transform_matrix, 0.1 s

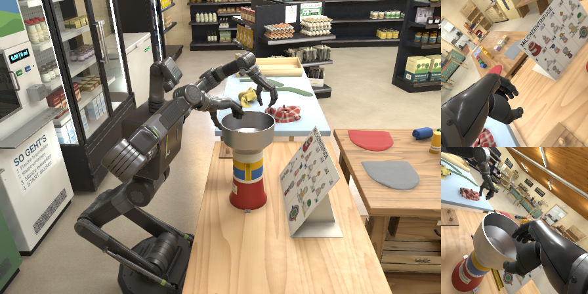R 382 -80 399, 25 29 -93, 59 71 38, 58, tips 15 10 124, 21 83 125, 4 83 126, -13 85 122, -28 96 107. L 460 362 302, 0 0 -100, -98 17 0, 28, tips 15 -25 124, 21 -68 125, 4 -68 125, -13 -68 122, -27 -71 110. Base. Camera 678 -1235 922, -24 85 -47, 97 25 -4
right matrix: -0.767 0.592 0.247 0.382 0.642 0.711 0.289 -0.080 -0.004 0.380 -0.925 0.399; gripper: 0.058; thumb: 0.015 0.010 0.124; index: 0.021 0.083 0.125; middle: 0.004 0.083 0.126; ring: -0.013 0.085 0.122; little: -0.028 0.096 0.107
left matrix: -0.173 -0.985 0.002 0.460 -0.985 0.173 -0.005 0.362 0.004 -0.003 -1.000 0.302; gripper: 0.028; thumb: 0.015 -0.025 0.124; index: 0.021 -0.068 0.125; middle: 0.004 -0.068 0.125; ring: -0.013 -0.068 0.122; little: -0.027 -0.071 0.110
base: 0.000 0.000 0.000

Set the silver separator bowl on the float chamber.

right matrix: -0.767 0.592 0.247 0.381 0.641 0.710 0.291 -0.125 -0.003 0.382 -0.924 0.416; index: 0.021 0.084 0.125; ring: -0.013 0.085 0.121; little: -0.028 0.093 0.108
left matrix: -0.173 -0.985 0.002 0.460 -0.985 0.173 -0.004 0.361 0.004 -0.003 -1.000 0.303; thumb: 0.016 -0.024 0.124; middle: 0.004 -0.069 0.125; ring: -0.013 -0.069 0.122
